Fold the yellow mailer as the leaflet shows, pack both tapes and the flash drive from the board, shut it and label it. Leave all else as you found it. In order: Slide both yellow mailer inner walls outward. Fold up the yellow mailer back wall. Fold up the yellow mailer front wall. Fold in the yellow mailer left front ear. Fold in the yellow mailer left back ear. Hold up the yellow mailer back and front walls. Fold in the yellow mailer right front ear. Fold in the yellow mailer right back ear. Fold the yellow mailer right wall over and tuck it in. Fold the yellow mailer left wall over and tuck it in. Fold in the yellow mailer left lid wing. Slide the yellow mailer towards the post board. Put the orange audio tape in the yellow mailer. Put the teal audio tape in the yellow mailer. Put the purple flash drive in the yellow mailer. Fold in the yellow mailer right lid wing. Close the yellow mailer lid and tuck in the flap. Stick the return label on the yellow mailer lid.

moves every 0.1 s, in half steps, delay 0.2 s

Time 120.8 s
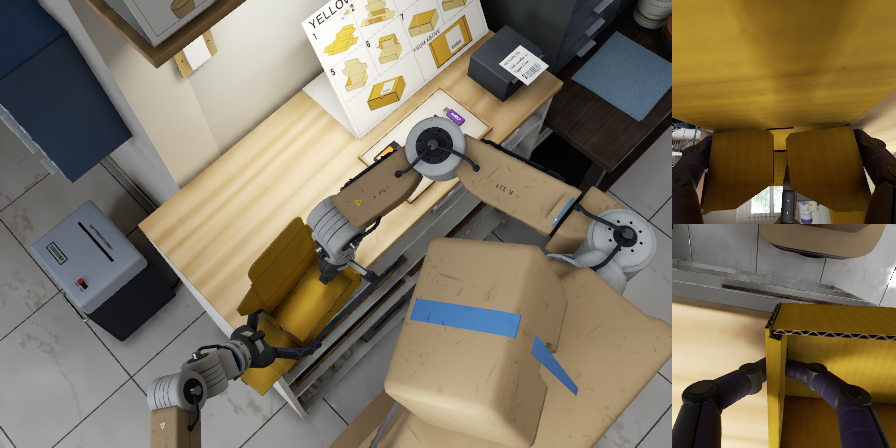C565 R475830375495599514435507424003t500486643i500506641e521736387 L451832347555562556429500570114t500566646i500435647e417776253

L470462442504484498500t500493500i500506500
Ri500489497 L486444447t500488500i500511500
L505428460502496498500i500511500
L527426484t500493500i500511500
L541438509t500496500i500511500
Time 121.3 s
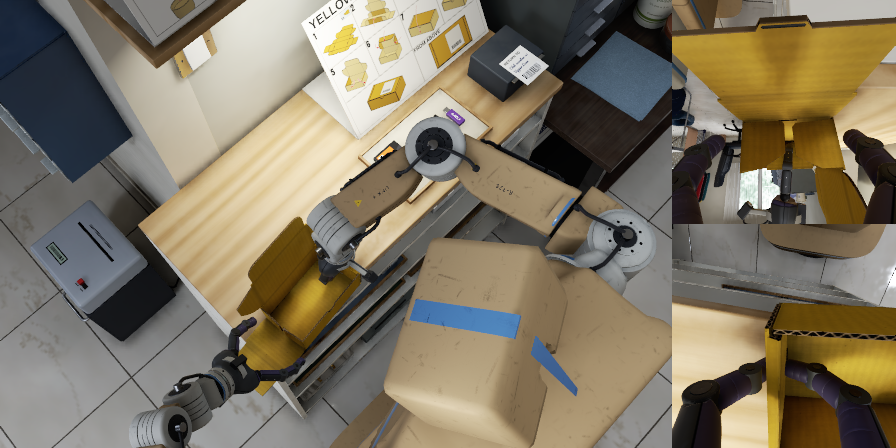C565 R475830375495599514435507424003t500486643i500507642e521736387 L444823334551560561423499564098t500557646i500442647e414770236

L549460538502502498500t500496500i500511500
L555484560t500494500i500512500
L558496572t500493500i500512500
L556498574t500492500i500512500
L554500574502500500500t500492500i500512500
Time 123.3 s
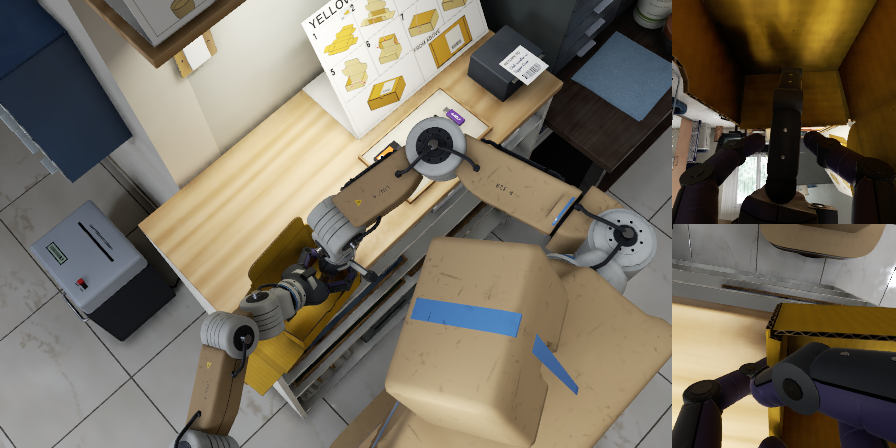C565 R475831375495599514435507424003t500487643i500507642e521736386 L477816373553558562424500565034t500526646i500475646e426779277

L502516498
L502518498
L502520498
L502520498
hold
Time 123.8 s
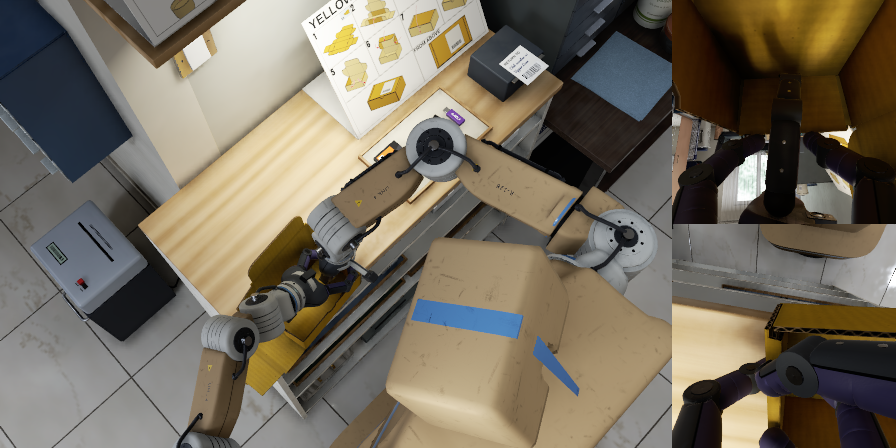C565 R475831375495599514435507424004t500487643i500507643e521736386 L477818374553556563424500565033t500525646i500475646e427779276

Li500500501
hold
hold
R504506498500500498500t500510497i500489496 Li500500501
R504506498502500498500t500507498i500493498 Li500499502
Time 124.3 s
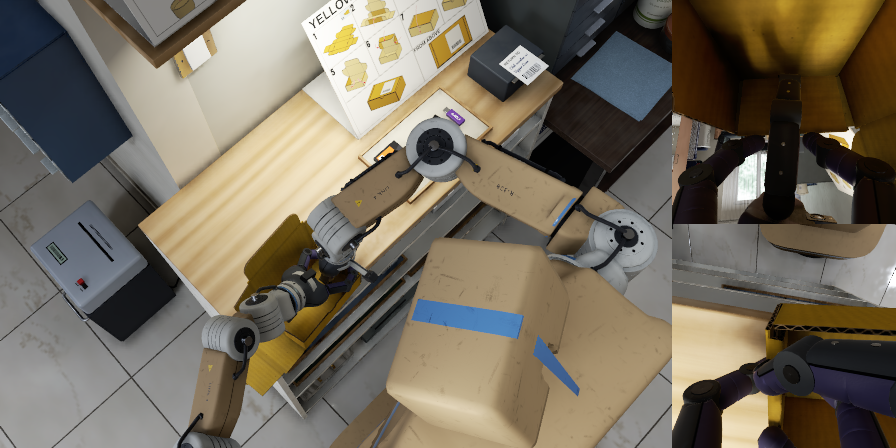C565 R475831375495599514435507424004t500487643i500507643e521736386 L477818374553556563424500564033t500525646i500475646e427780276

R504506498504500496500t500505499i500496499
Rt500504499i500497500 Lt500502501
R504504498502500498500t500503499i500499500
Rt500505499i500497500 Li500499501
hold
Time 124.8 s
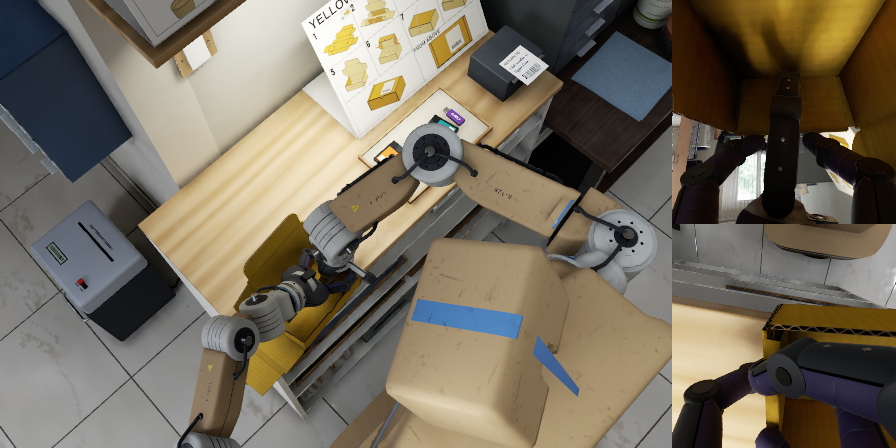C565 R476831375497599516435510424005t500486644i500508644e519736384 L477818374553556563424500565033t500525646i500475647e427780276

Rt500504499i500497500
hold
Rt500504499i500496499
L502516496t500503501
L502504496
L502494496
L500490494t500502500i500498500
L498490494
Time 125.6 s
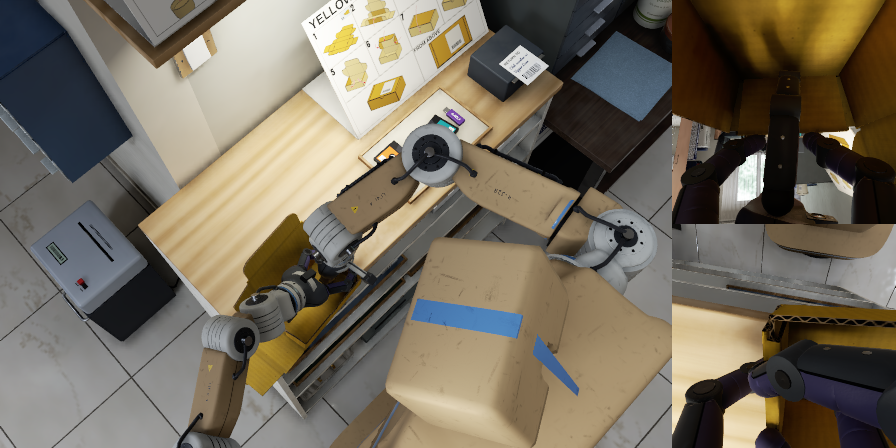C565 R476831375497599516435511424005t500486644i500508644e519736384 L477818373553557563424500564033t500526646i500476647e426779277

L500498496
L502508498t500499500i500500499
L502514498t500498500
L500520496i500501500
L500526494i500502500
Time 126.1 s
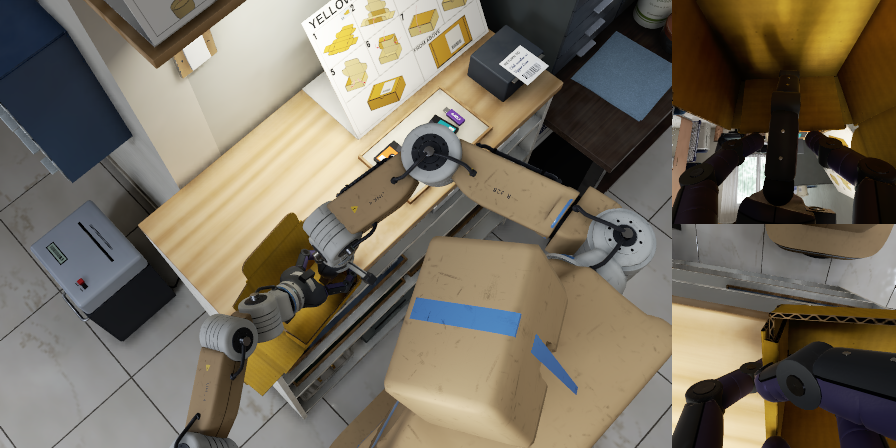C565 R476831375497599516435511424005t500486644i500508644e519736384 L476817373553557563424500564036t500527646i500474647e426779276

L500530494t500495499i500507499
L500532494t500493498i500511498
R502502500
Lt500492497i500513497
Lt500492498i500513497
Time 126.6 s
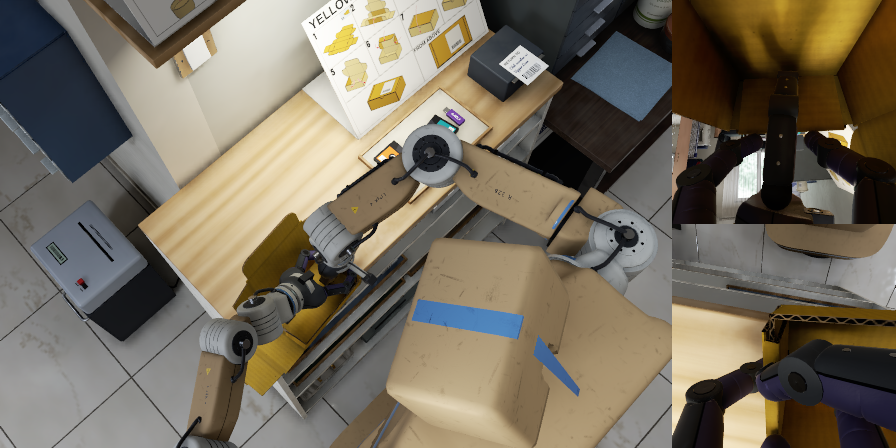C565 R476831375497599516435511424005t500486644i500509644e519736384 L476817373554555564424499565036t500526646i500473646e426780275

Lt500492498i500514497
L499528492t500492498i500514497
L500516494t500491498
L500504494t500492498
L500494494i500510498
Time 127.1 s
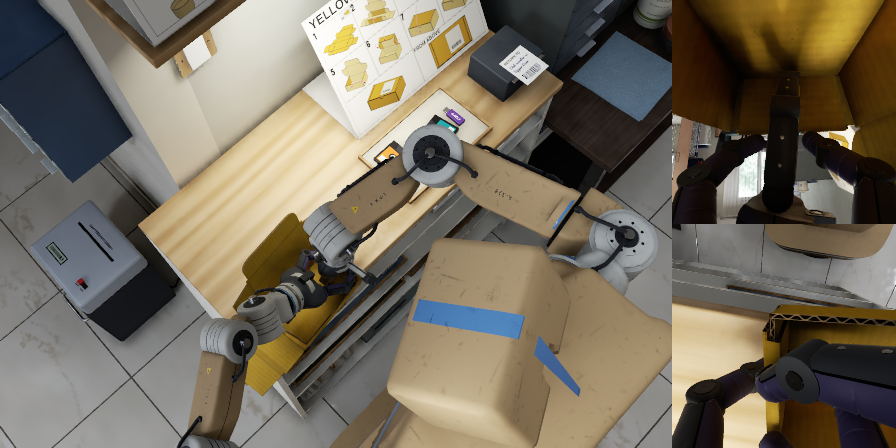C565 R476831375497599516435510424005t500487644i500509644e519736384 L476817373554555564424500565029t500524645i500478645e426780276

L499486490t500504501i500491503
L499488492i500488504
L502494496
hold
hold
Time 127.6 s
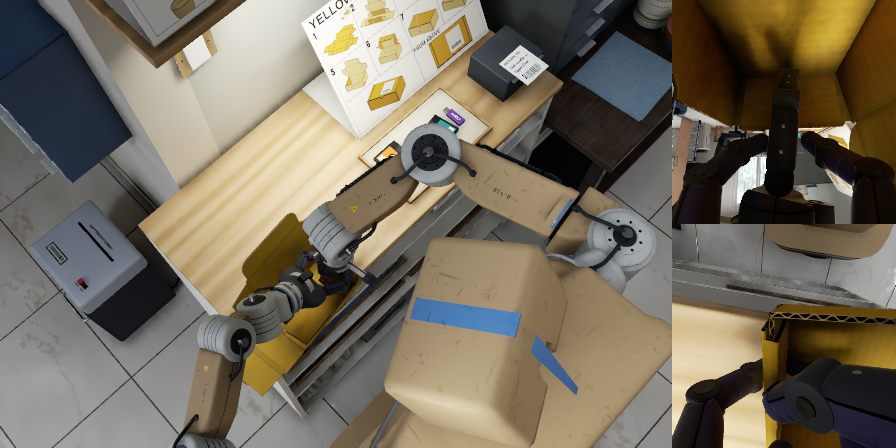C565 R475831375497599516435511424005t500486645i500508644e519736384 L475816372553558563424500564032t500525646i500477646e425779276

R502498500
hold
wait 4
L502500498
L502504498
L502508498
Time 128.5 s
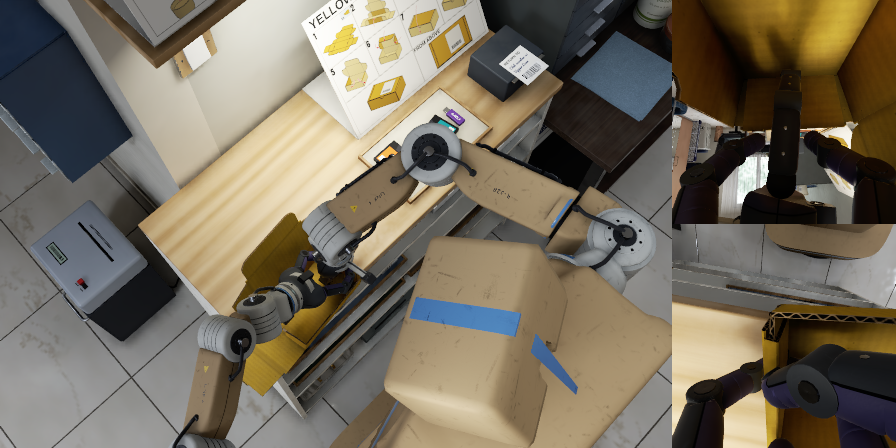C565 R475831375497599516435510424006t500486645i500509644e519736384 L475816372553558563424500564034t500526646i500475647e425779275

L502512500
L502516498500500500500
L502522498
L502528496
Lt500500501
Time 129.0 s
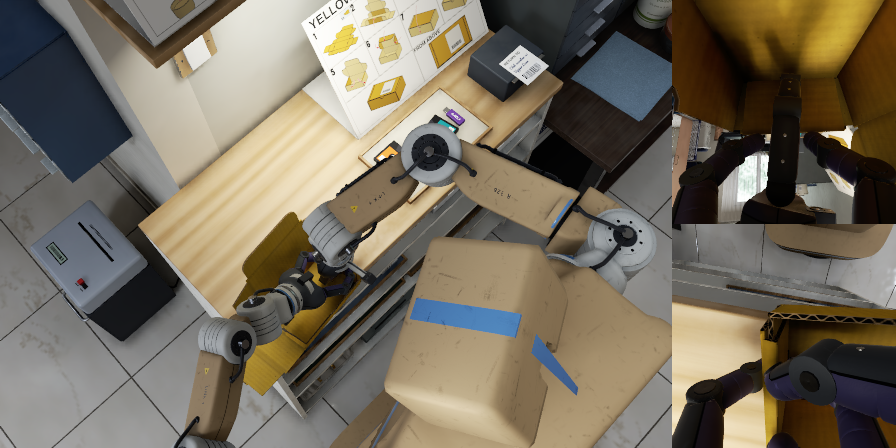C565 R475831375497599516435510424006t500486645i500509645e519736384 L475817372553556563424500564034t500526646i500475646e426780275

hold
hold
R504498500498500502500t500510497i500488495
R506500502t500517493i500478488
R504500502498500502500t500519491i500474485 Lt500501501i500502501
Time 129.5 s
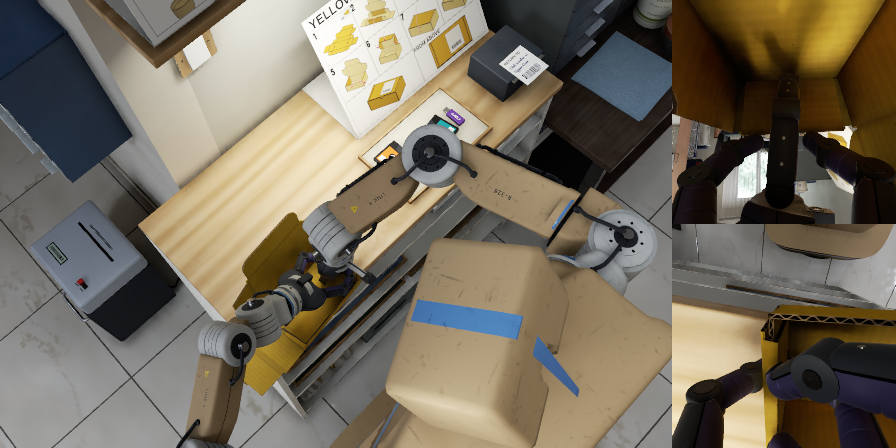C565 R475831375497599516435510424006t500486645i500508645e520736385 L475817372553555564423499564034t500525646i500474646e426780274

Rt500519490i500473484
Lt500502501
hold
Li500502501
L502528496
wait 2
L502514496
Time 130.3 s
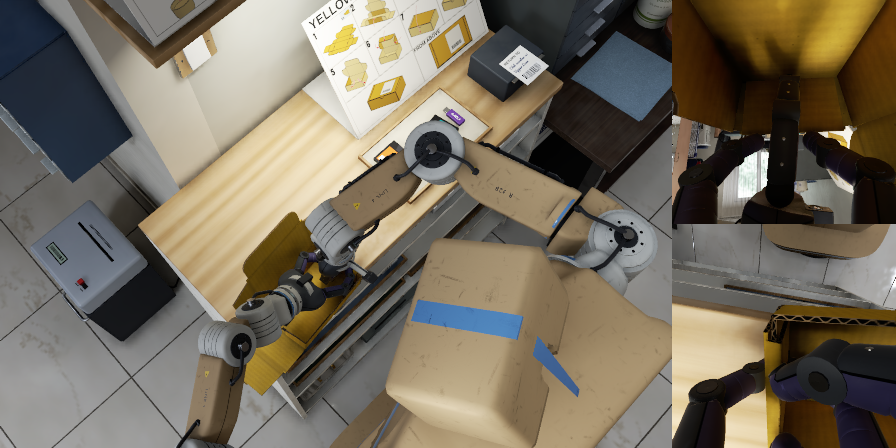C565 R476831376496599515435509424003t500488644i500508644e520736386 L475817372554555564424499565034t500525646i500474646e426780274

L502500496t500502501
R504498500 L499486492i500502501
L491476481
L472474454t500500499i500499500
L454482423t500499499i500499499
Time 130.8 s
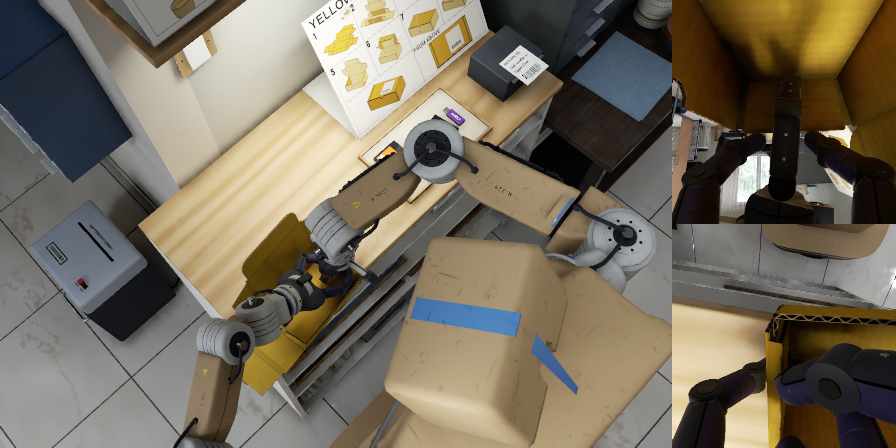C565 R476831376496599515435509424003t500488644i500508644e520736386 L474815370553557563423500564034t500527647i500476647e424778273

L443490408
L441492406
L439494408
L439496408
L439498410
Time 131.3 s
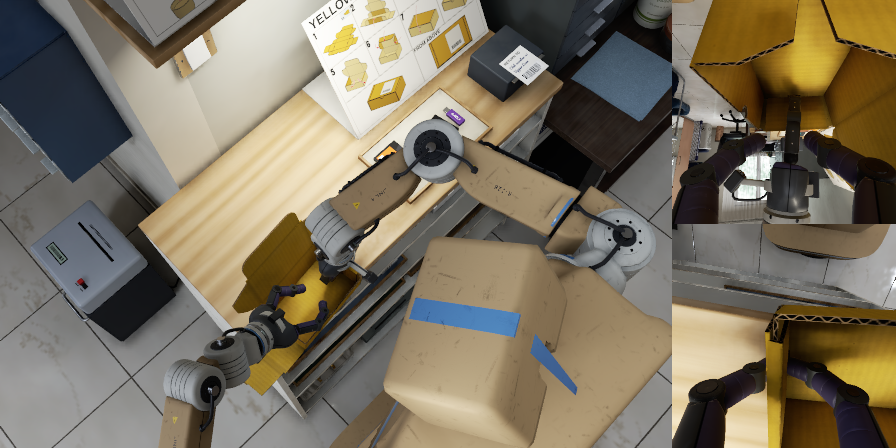C565 R476831376496599515435509424003t500488644i500508644e520736386 L460813349552558563423500564034t500526646i500475646e416775251

L439502412t500506500i500493500
L445520432498502500500t500518500i500481500
L451538458498500502500t500529500i500470500
L467550488496500502500t500536500i500464500
L481552511496500504500t500530500i500466499
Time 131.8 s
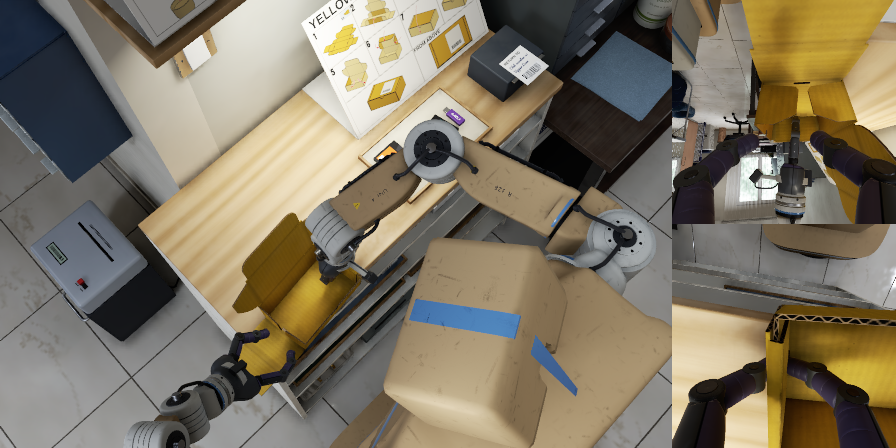C565 R476831375496599515435509424003t500488644i500508644e521736386 L445817330552558563423500564064t500542646i500460647e414769232

L494546533496500504500t500519500i500477499
L507536542496500504500
L526524548t500505500
L538514549498500502500t500504499
L546506551t500502499
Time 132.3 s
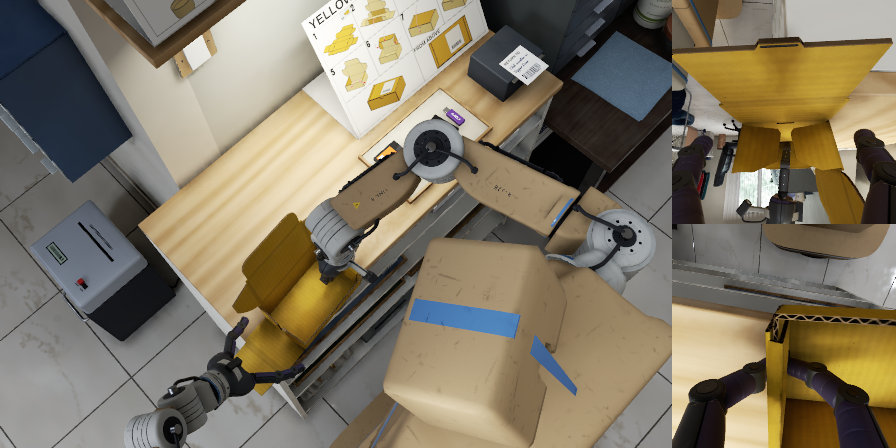C565 R476831376496599515435509424003t500488644i500508644e521736386 L444828337551561561424500565126t500573647i500426646e416774242

L544500547
L528498530t500499500
L513498511
L504496502
Lt500498501i500502501
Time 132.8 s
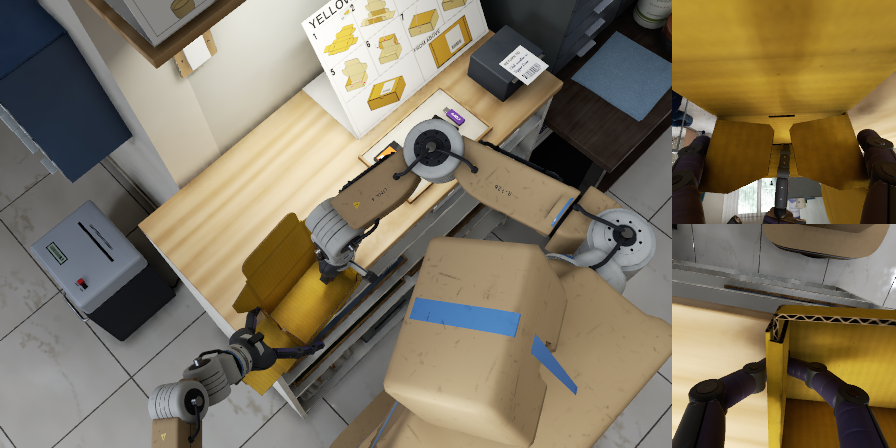C565 R476831376496599515435509424003t500488644i500508644e520736386 L451829347551561560424500565126t500575646i500426646e418778250

Lt500489504i500516505
Lt500479505i500531506
Lt500473505i500542505
Lt500478503
Lt500482501i500529500
Li500530500
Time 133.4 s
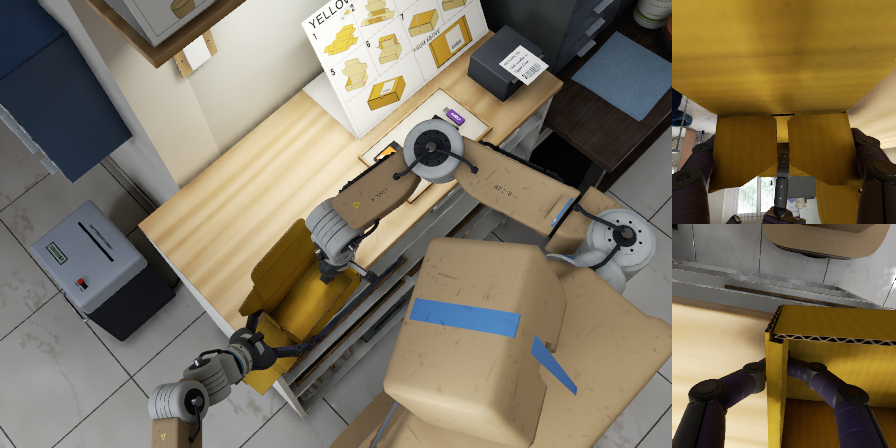C565 R476831376496599515435509424003t500488644i500508644e521736386 L451829347551561560424500565100t500559650i500442651e418777251

Lt500482500i500531499
hold
Lt500483501i500532500
Rt500518492i500472484 L502498500
hold
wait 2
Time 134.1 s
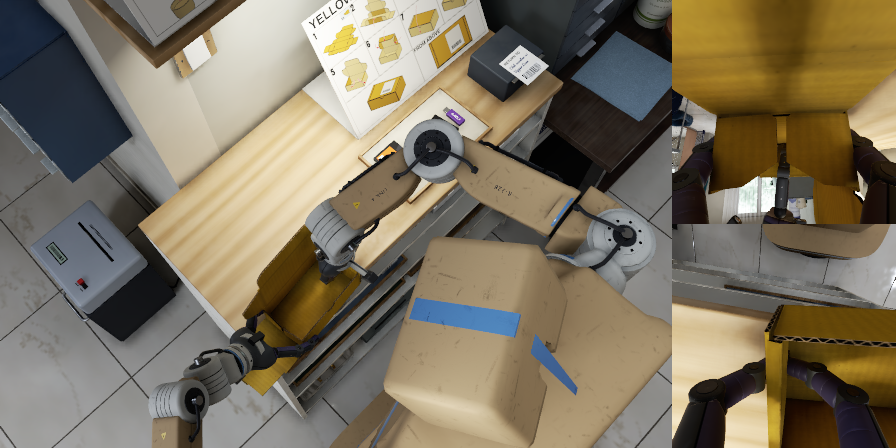C565 R476831376496599515435509424003t500488645i500507644e520736386 L451829347551561560424500565101t500559649i500441649e418778251

Lt500489502i500524501
Lt500496501i500508501
Lt500501500i500499500
Lt500501500i500499500
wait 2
L500496496
L487494481t500499500i500502501
L473490464
L464486449502500500500
L465478440502500498500t500497497i500492497
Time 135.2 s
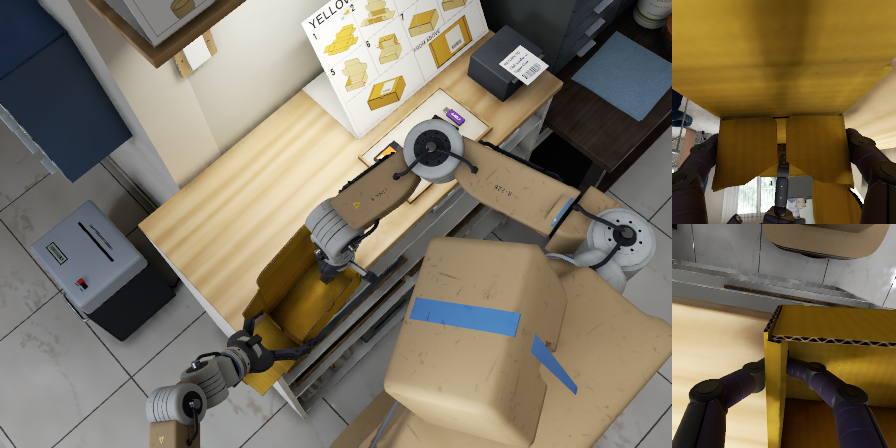C565 R476831376496599515435509424003t500488645i500507644e520736386 L448829343551561560424500565104t500560649i500439650e417776247

L484456443502500498500t500491498i500490497
L504436452502500498500t500491498i500491497
L530430476t500492499
L544440505t500495499i500498499
L553460538502502498500t500496500
